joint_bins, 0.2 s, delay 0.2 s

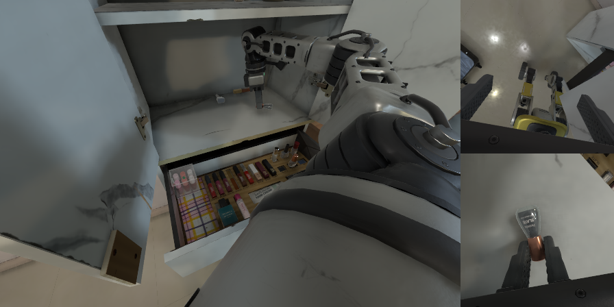R joints 105 77 -105 70 -92 101 -37, 376 -579 1007, -20 -8 -98, -49 87 3, 18. L joints 138 36 -101 89 -50 108 -119, 385 165 1270, 0 -2 -100, 9 -100 2, 110. Torso joints 438. Base. Head -50 45. Camera 92 -63 1313, 45 -54 -71, -77 -64 0

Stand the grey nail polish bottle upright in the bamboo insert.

127 141 134 145 126 120 69 29 128 128 128 128 128 128 128 255 128 128 128 128 128 128
